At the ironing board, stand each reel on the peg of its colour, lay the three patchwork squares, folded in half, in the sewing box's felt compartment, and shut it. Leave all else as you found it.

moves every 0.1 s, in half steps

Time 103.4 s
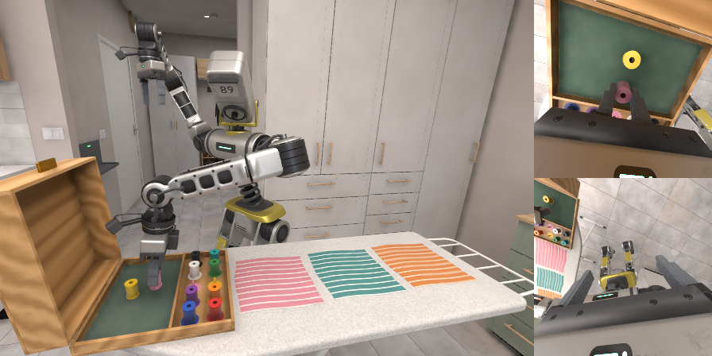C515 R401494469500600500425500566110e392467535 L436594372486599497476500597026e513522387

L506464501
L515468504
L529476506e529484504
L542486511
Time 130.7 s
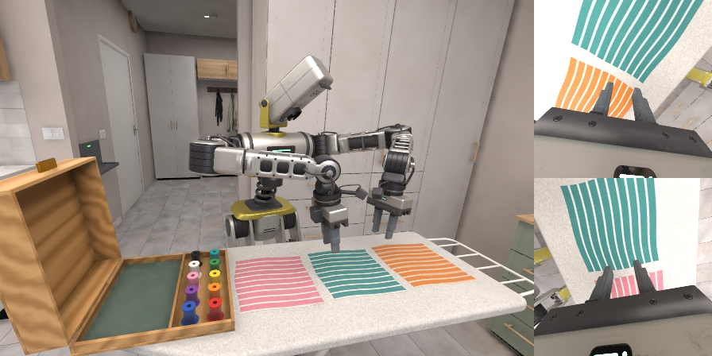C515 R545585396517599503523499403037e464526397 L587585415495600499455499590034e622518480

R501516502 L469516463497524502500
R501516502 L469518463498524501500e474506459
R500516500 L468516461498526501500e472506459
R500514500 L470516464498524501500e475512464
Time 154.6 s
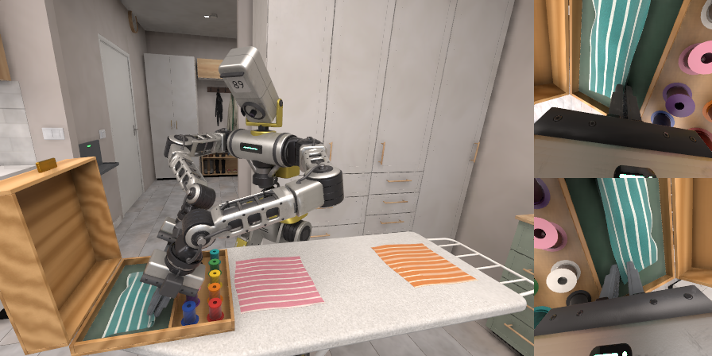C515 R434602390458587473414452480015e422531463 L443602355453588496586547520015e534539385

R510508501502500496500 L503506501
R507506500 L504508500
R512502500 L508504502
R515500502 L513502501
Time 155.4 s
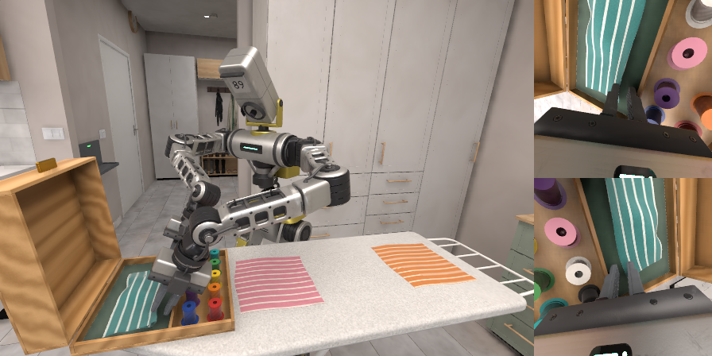C515 R438600390459587473414454480016e423531463 L446601356453588496586547520016e537538385

R511486502 L509486504
R511486502 L509486504
R508488502 L510488501
R511488502 L510486501499500498500
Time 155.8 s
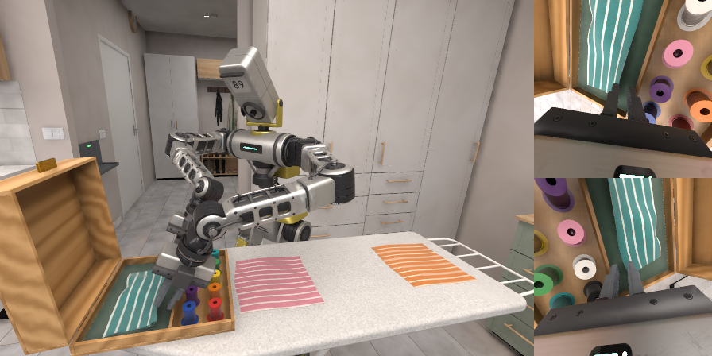C515 R440597391459587473414454480016e423529463 L448598357453588497586547520016e540537385

R511480502500500496500e500484500 L511480502500500496500
R511474502502500492500e495480503 L511474502502500492500e501478497
R507472500502500492500 L508472502504500491500e494476499
R506474501502500492500 L508474502502500492500
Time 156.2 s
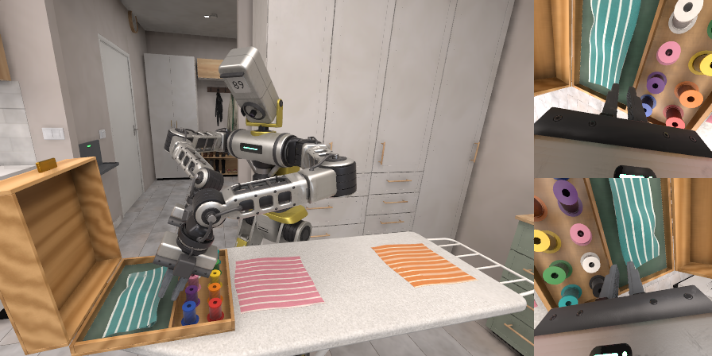C515 R442592391464590474411458479016e423526463 L450592357458591497588542521016e540533385

R508474502504500491500 L508474502502500492500
R508472502502500489519 L508472502502500489519
R511474502503500486500 L509472504503500486500
R512474504504500483500 L512474504504500481500
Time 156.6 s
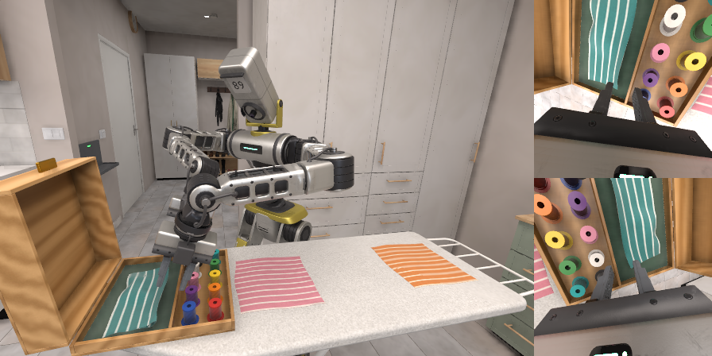C515 R444587392471593476408466478035e421524464 L452587358465594499591535522035e539530385

R514472503504500481500 L515472502505500478500
R514472503505500478500 L514472503505500478500
R515472502505500478500 L515472505504500481500
R514474503504500481500 L514474503504500481500
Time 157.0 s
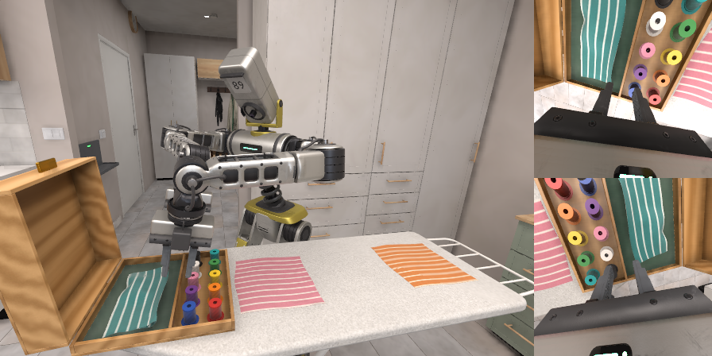C515 R448579393488597480404483477035e418523466 L456580359482598503596517523035e533525385

R508484502502500489500 L510484501
hold
hold
hold
hold
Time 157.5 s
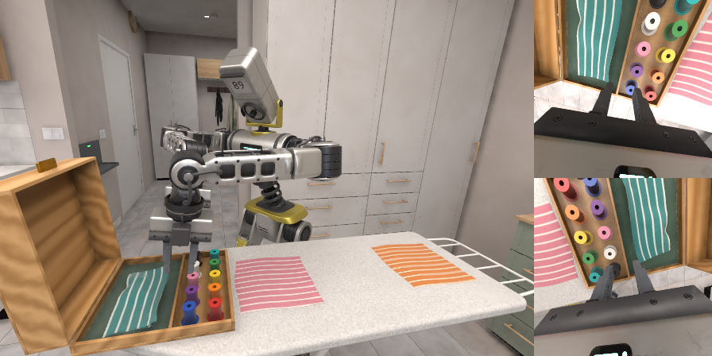C515 R448578393491598480404486477035e418523466 L457579359485599504596514523035e531524385

B500500504
B500500515
B500500531
R503500498 L503500498 B500500547
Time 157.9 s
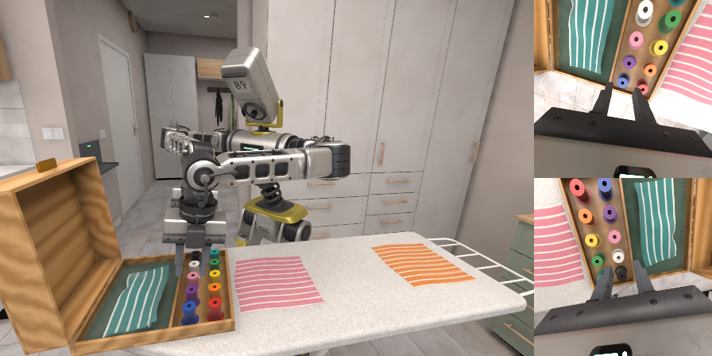C515 R456578389492598480405486471035e420523462 L466579356485599503595514529035e537524387

B500500558
B500500565
R503500501 L501500502 B500500567
B500500566
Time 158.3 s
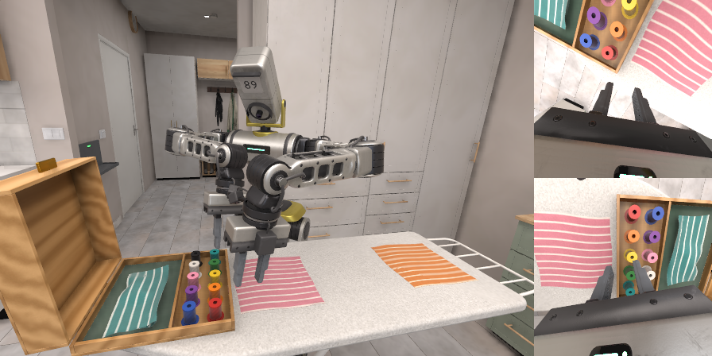C515 R477578383496598479412486455035e430523447 L493579352484599500588514545035e559524396

B500500560
B500500550
B500500536
R496500499 L498500498 B500500520
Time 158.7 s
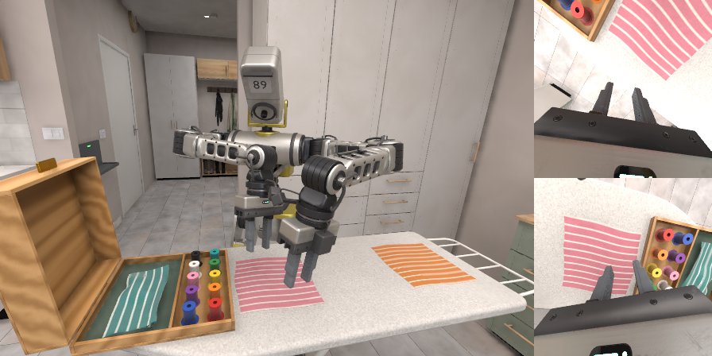C515 R496578381499598478420486442035e440523436 L517579353484599497580514558035e576524406

hold
R496500501 L496500501
hold
hold
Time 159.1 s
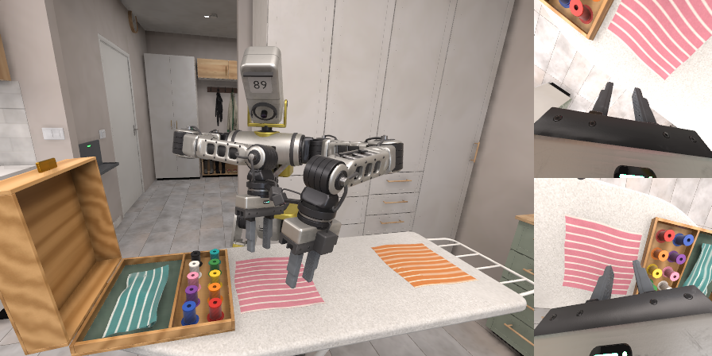C515 R497578381499598478420486441035e440523436 L518579353485599497580514559035e576524406

hold
R505506517502508498500 L496506513502508498500
R510514535501516496500 L490512526501516496500
R511516541501520494500 L489516532503520493500
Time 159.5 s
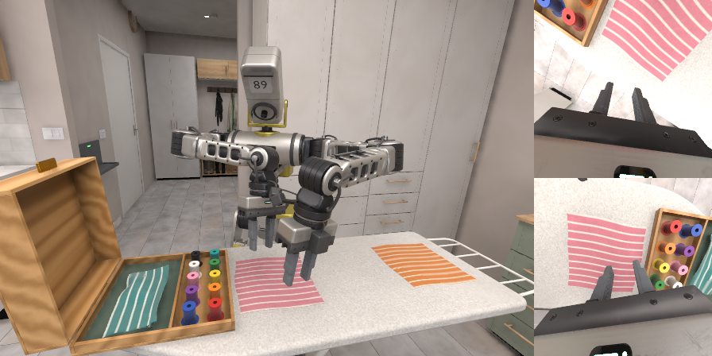C515 R498580385500598479416488448035e438523436 L517580356487599499584512553035e576524406

R508516539503520493500 L491516530503520493500
R510516539503518495500 L489516530503520495500
R510514539503518495500 L489514530503518495500
R511514541503520493500 L489514530503518493500
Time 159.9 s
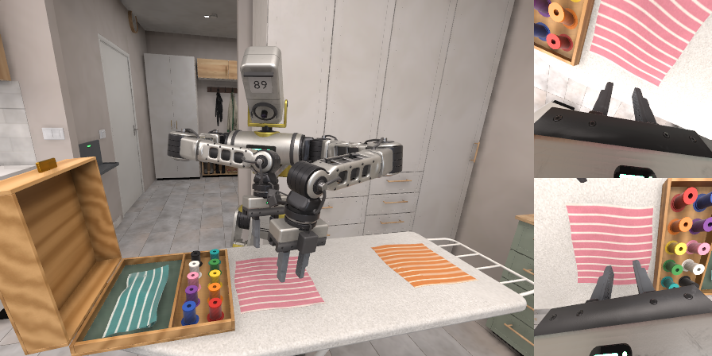C515 R500583394501598481408493460035e436525436 L514584363491600503591507540035e576525406

R511514541503520493500 L489514530501520494500
R512516539503518495500e496502501 L491514532501520496500
R512516539501518496500e498498500 L491514532503518495500
R513514540501518494500 L491516530503518493500
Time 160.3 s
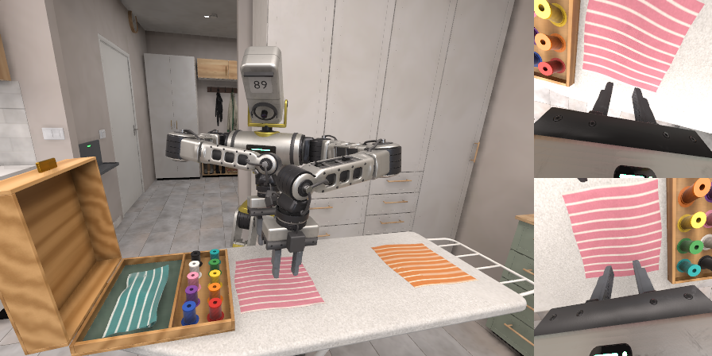C515 R503587403502598482404497474035e434525436 L512587370496600506596502526035e575526406

R508514537503518493500 L490514526503518493500
R506510521 L495508517
L497502507500504500500
R500500502500500500500 L500500500
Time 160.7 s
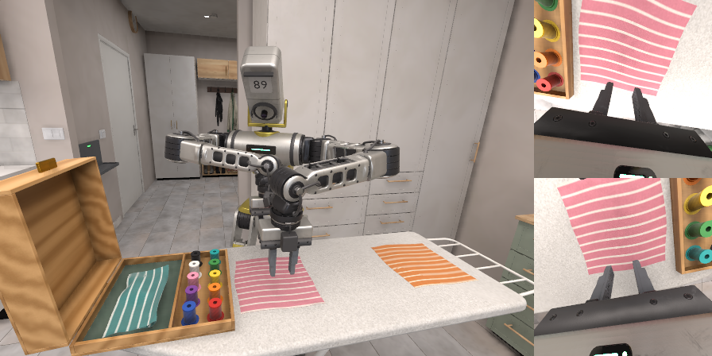C515 R504588407503598483402500480035e433527436 L511588373499600507598500520035e574526405

hold
hold
hold
R500518498 L500518500
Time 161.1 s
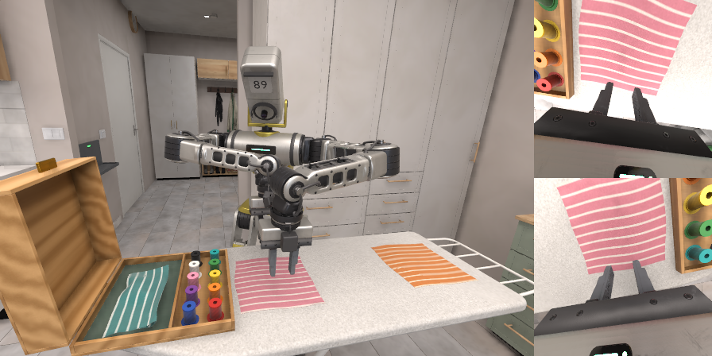C515 R504589407504598483402500480035e433527436 L511589373498600507598500519035e574527405

R500536498 L498534500
R500542498 L498542498502498500500e496512499
R500540498 L500542498e496510499
R500540498 L500542500
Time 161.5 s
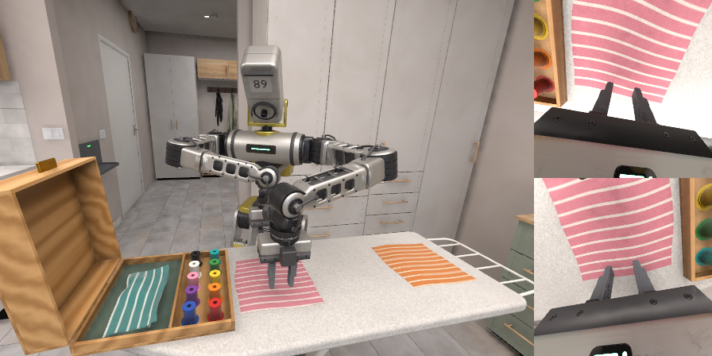C515 R504598407504598483402500480035e434531436 L511598372498600508598500520035e573529405

R498540498 L500540500
R498530500500498500500 L500530498
R500518500 L500518498
R500512500 L500512500
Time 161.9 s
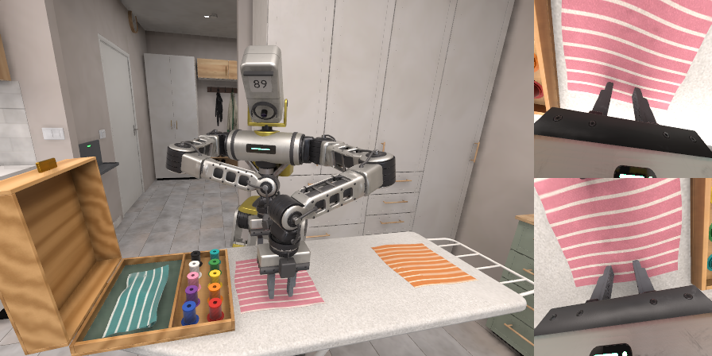C515 R504604406504598483402500479035e434535436 L511604372498600508598500520035e572533404

R500512500 L500512502
R500508500
L500502500
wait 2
R500500500
R500502500 L500502500
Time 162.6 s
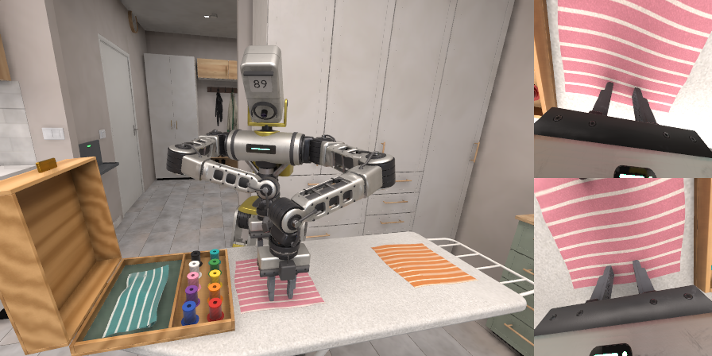C515 R504605406504598483402500479035e434536436 L511605372499600507598500520035e572533404

R500504500 L500506500
R500506498 L500508500
R500506498 L500506500
L500508500
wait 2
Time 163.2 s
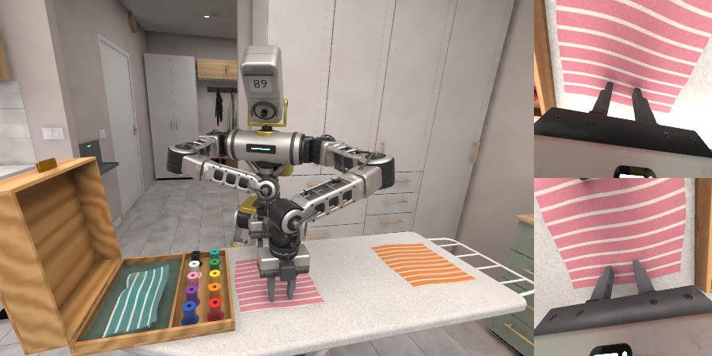C515 R504605406504598483402500479035e434536436 L511606372499600507598500520035e572534404

R500506498500500500490 L500508500500500500490
hold
L500506500500500500497
R500506498500502502497
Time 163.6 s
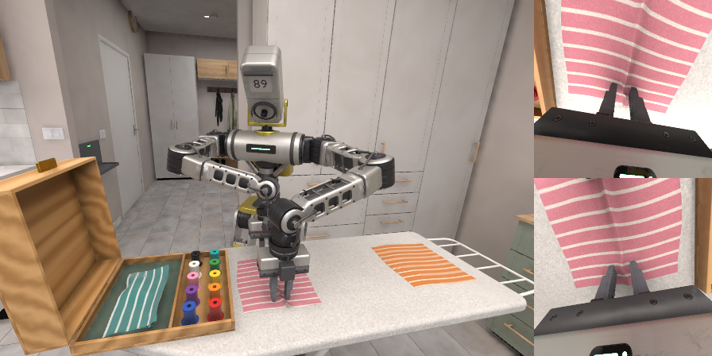C515 R504605406504598483402500479023e434536436 L511606372499600506598500520023e572534404

hold
R500504498500500500500
R500504498500500500490 L500508500502500500490
hold
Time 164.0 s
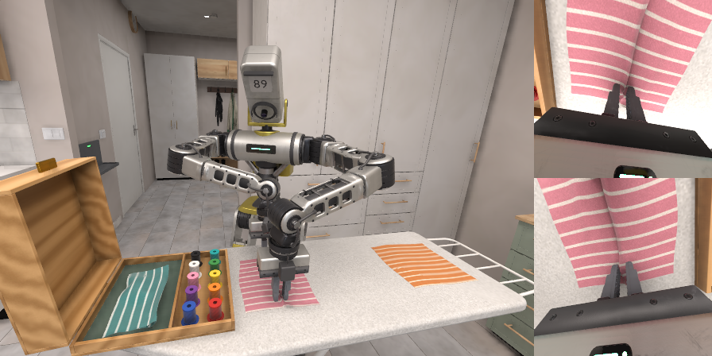C515 R504605406503598483402500480012e434536436 L511606372499600507598500521013e571534404

R500506500
L500506500
R498506498500500500494 L500506500500500500494
R498506498500500500494 L500506500500500500494
R498506500500500500495 L500506500500500500495
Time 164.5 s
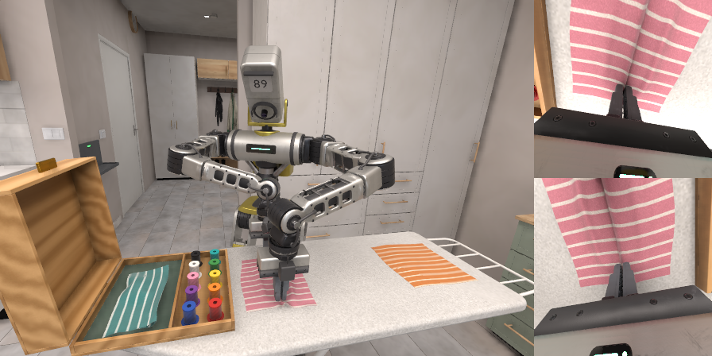C515 R504605406504598483402500480003e434536436 L511606372499600507598500521004e571534404

hold
L500508500
hold
hold
L500506500
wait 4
R498498500502500502500 L502498500
R498490500 L502488500
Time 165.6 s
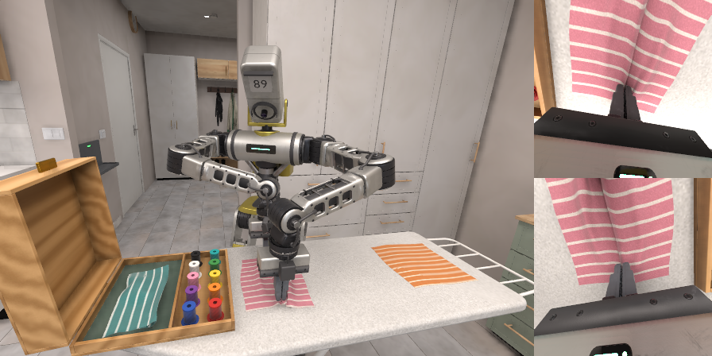C515 R504605406503599483402500480002e434536436 L511605372499600507598500521002e572534405

R500480500 L502478500
R498474502502498500500 L500472500502502500500
R498470502 L500470500
R500466500 L500466498500500500500
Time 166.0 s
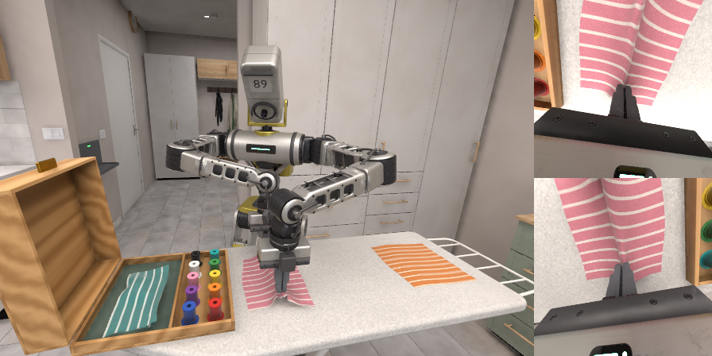C515 R504599406504599484402500479002e434533436 L511599372499600508598500520002e572532405

R500462500 L502462498
R500460500 L500460500
R500460500 L500460500
R500460500 L500458498
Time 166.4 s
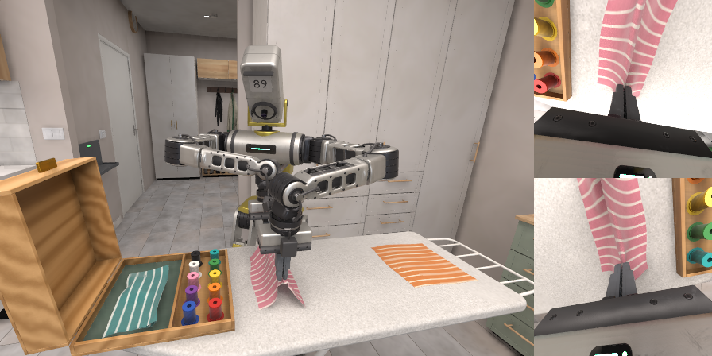C515 R503591406503599484402500479002e433529436 L511591372499600507598500520002e573528405

R500460500 L500460500
R500460500 L502460500
R500462500 L500460498
R497462496 L499462496
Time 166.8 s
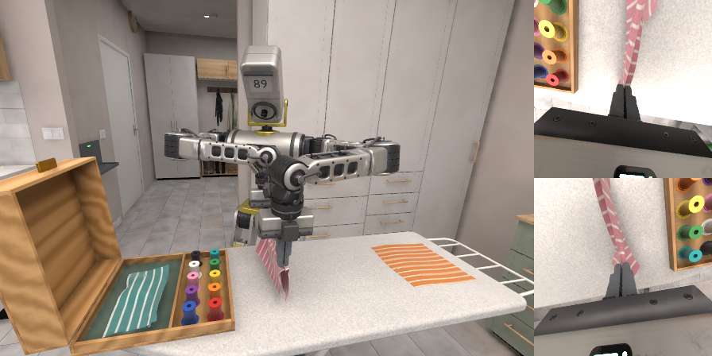C515 R504582406503599484402500479002e433525436 L511582372499600508598500520002e573525405

R493464493500498500500 L497464492500496500500e492476501
R490464489500494500500e495478505 L496464490500494500500e492478501
R488464486500492500500 L496464488500492500500
R487466484500492500500 L498466486500492500500
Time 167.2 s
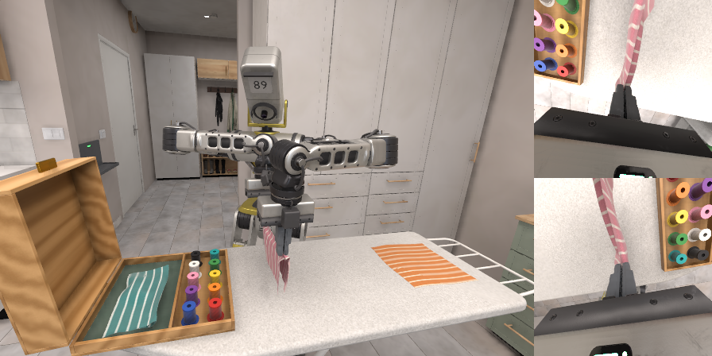C515 R501573403504599484403500475002e432521437 L510573370498600508597500525002e572521405

R488472486500492500500 L496472487500492500500
R490476489500492502500 L496476488500492500500
R493482493 L499482492
R497488494500498500500 L499490496
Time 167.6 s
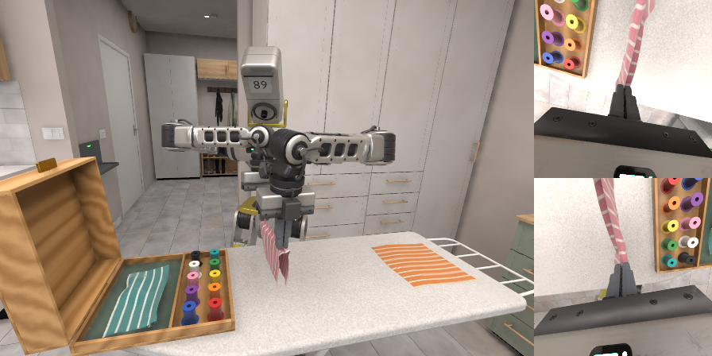C515 R499568401504599484404499470002e431519438 L510568368498600508596500529002e570519405

L500496498
hold
hold
hold
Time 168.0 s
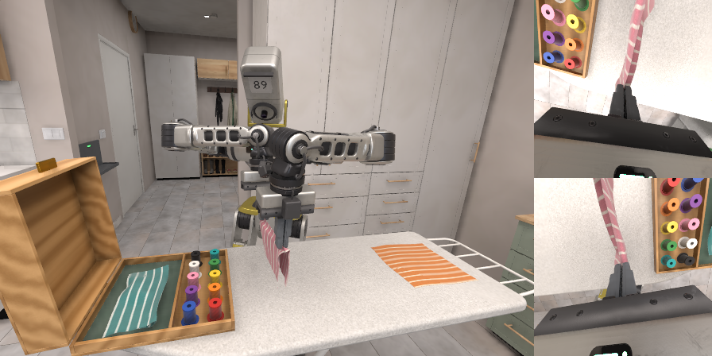C515 R499568401505599484405500470002e431518438 L510568368498600508596500529002e570519405

hold
hold
hold
hold
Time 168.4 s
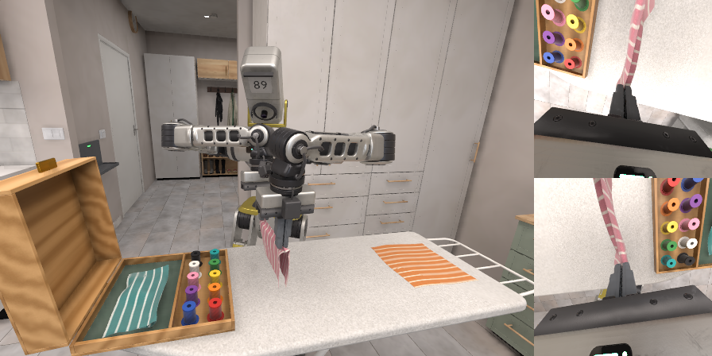C515 R499568401505599484405500470002e431518438 L510568368498600508596500529002e570519405

hold
hold
hold
hold
B500500499
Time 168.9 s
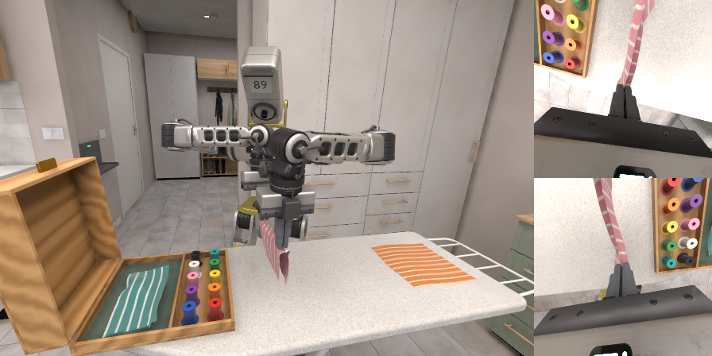C515 R499568401505599484405500470002e431518438 L510568368498600508596500529002e570519405

B500500492
B500500478
R496500501 B500500462
L496500499 B500500448
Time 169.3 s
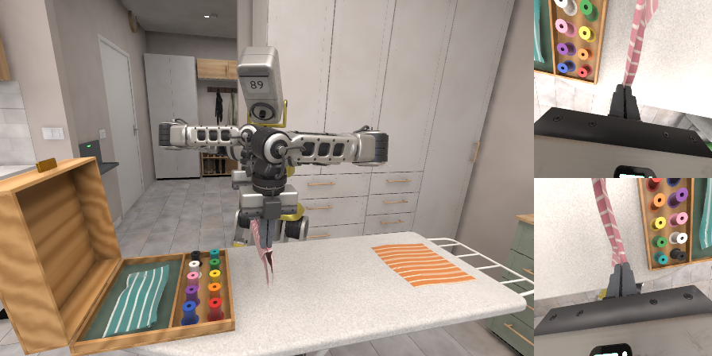C515 R490568401503599484402500478002e426518443 L498568368498600508598500521002e563519401

B500500439
L498500501 B500500434
B500500433
B500500437
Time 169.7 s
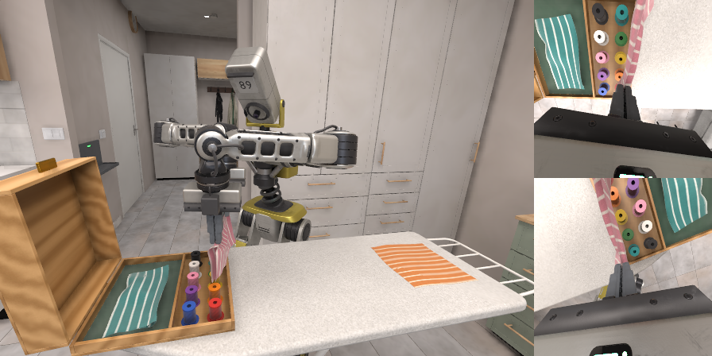C515 R470568406500599483400500498002e415519459 L470568371500600508600500501002e541519391

B500500446
B500500459
B500500475
L503500498 B500500490
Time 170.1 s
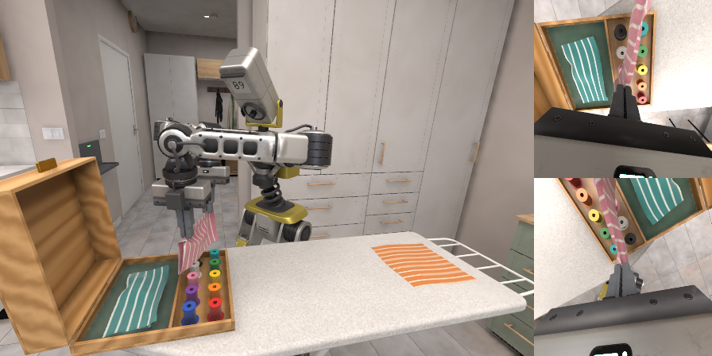C515 R459568410498599483400500509002e410519471 L456568376501600508599500490002e526519387

R502500499
hold
hold
hold
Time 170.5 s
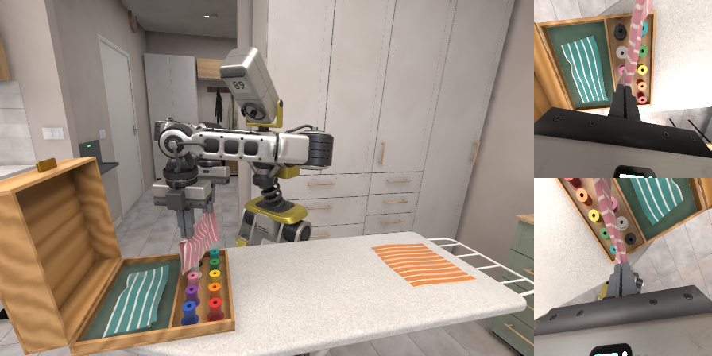C515 R459568410498599483400500509002e410519471 L457568376501600508600500490002e526519387

R500500500 L500500500
hold
hold
R484500486500492507500 L493500485500492507500
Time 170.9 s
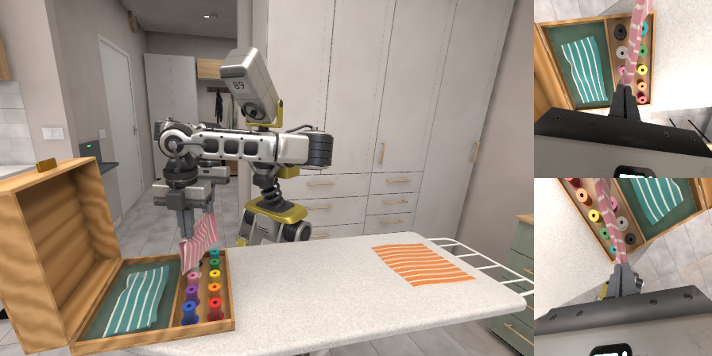C515 R459568410498599484400500509002e410519471 L456568376501600508600500490002e526519387

R469498472498486515500 L487498471498486515500
R465498466497484518500 L483500466498484520500
R465498466500484519500 L483498466498482520500
R463498464500484519500 L483498466497482518500
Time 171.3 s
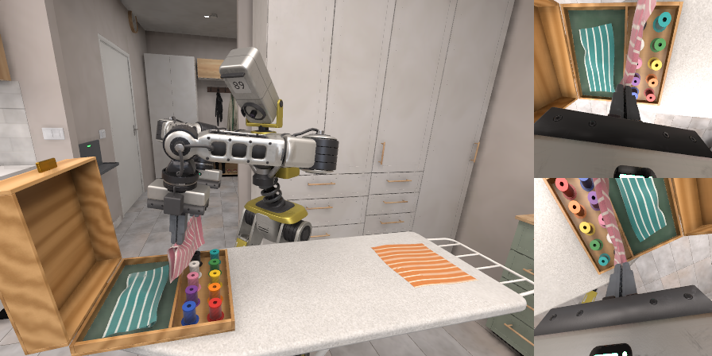C515 R451568402487597482401486496002e413517469 L453568368485599506599515504002e529520386

R465498466497484518500 L483498466497484518500
R463498467497484518500 L484498467497484518500
R465498466497482518500 L484498467497482518500
R468498468497482518500 L485498469498482520500
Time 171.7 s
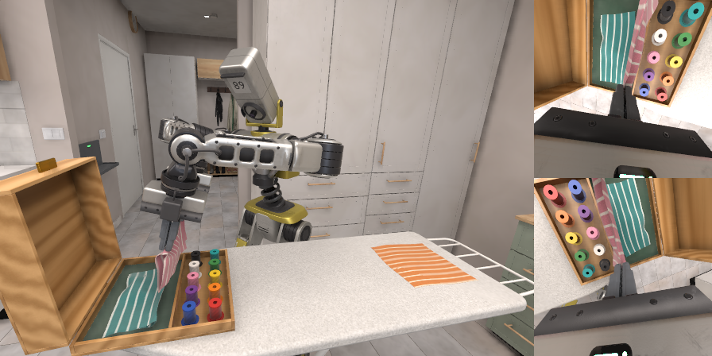C515 R443567394476594477405472483002e416517467 L449567360471596501595528516002e531522386

R471498473499484517500 L488498472499484517500
R481498481500492512500 L493498481499490510500
R489498490 L495498489
R495500496498500501500
